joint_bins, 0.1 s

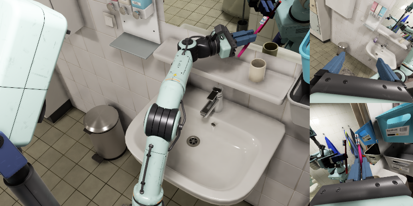R joints 14 14 -24 67 -98 58 -74, 311 -725 1325, -11 -99 -4, -97 11 -20, 11. L joints 26 -51 -19 124 41 85 105, 143 248 1261, 70 -61 -38, -57 -79 23, 94. Torso joints 340. Camera -423 -175 1991, 66 -16 -73, -36 -92 -12

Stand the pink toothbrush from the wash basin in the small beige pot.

135 129 126 125 131 120 127 22 128 128 128 128 128 128 128 255 128
